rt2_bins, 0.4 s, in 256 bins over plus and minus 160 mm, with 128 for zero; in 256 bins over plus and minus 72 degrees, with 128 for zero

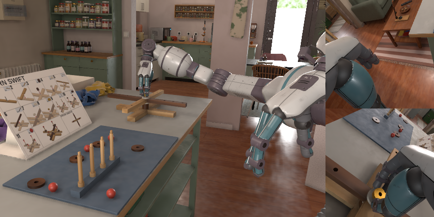R 414 -919 964, 0 0 -100, 66 75 0, 20, tips 22 38 153, 33 78 154, 9 79 154. L 585 138 1089, 0 0 -100, -100 0 0, 119, tips 21 14 152, 30 -130 154, 6 -130 154. Base. Camera 1024 495 1331, -43 -86 -28, -90 44 3

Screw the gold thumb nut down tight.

0 129 129 126 128 129 49 245 128 125 129 129 129 128 128 129 129 128 128 128 128 128 128 0 128 128 128 128 128 128 128 128 128 128 128 128
